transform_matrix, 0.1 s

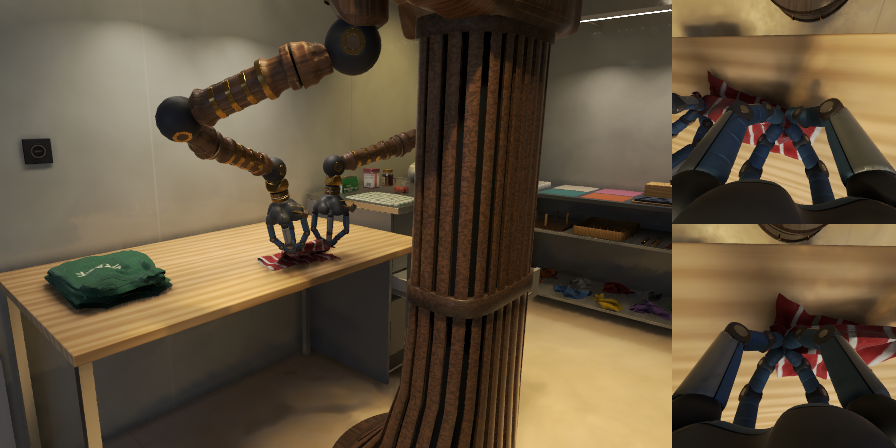R 543 -125 860, 0 10 -100, 70 71 7, 9, tips 0 -15 173, 12 0 172, 0 14 172, -11 -2 171. L 526 62 880, 0 -26 -96, -71 67 -19, 10, tips 0 16 174, 13 0 172, 0 -14 173, -13 1 173. Base. Camera -684 1067 1319, 69 -69 -22, -71 -71 0
right matrix: -0.715 0.699 0.003 0.543 0.696 0.711 0.099 -0.125 0.067 0.072 -0.995 0.860; gripper: 0.009; thumb: 0.000 -0.015 0.173; index: 0.012 0.000 0.172; middle: 0.000 0.014 0.172; ring: -0.011 -0.002 0.171
left matrix: -0.699 -0.715 0.003 0.526 -0.690 0.674 -0.264 0.062 0.187 -0.187 -0.964 0.880; gripper: 0.010; thumb: 0.000 0.016 0.174; index: 0.013 0.000 0.172; middle: 0.000 -0.014 0.173; ring: -0.013 0.001 0.173
base: 0.000 0.000 0.000

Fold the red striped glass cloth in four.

right matrix: -0.720 0.694 -0.002 0.546 0.687 0.714 0.135 -0.129 0.095 0.095 -0.991 0.876; gripper: 0.000; thumb: 0.000 0.003 0.160; index: -0.016 0.000 0.150; middle: 0.000 -0.016 0.150; ring: 0.015 0.000 0.151
left matrix: -0.700 -0.714 0.006 0.531 -0.694 0.679 -0.239 0.068 0.166 -0.172 -0.971 0.888; gripper: 0.000; thumb: 0.000 -0.005 0.160; index: -0.016 0.000 0.150; middle: 0.000 0.016 0.150; ring: 0.017 0.000 0.150
